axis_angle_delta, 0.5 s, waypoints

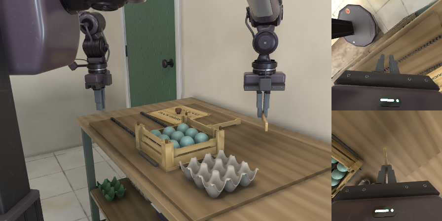R 315 -585 145, 1 -1 -100, -1 -100 1, 5. L 395 -41 137, 0 0 -100, 100 -4 0, 13. Base. Camera -600 -469 416, 94 18 -28, 18 -98 -3

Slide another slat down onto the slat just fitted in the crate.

right position: -4.7 14.2 0.0; rotation: 0.02 -0.01 -1.00 40.2; gripper: 0.0
left position: 0.0 0.0 0.0; rotation: -0.55 -0.83 -0.13 0.1
base: 0.0 0.0 0.0
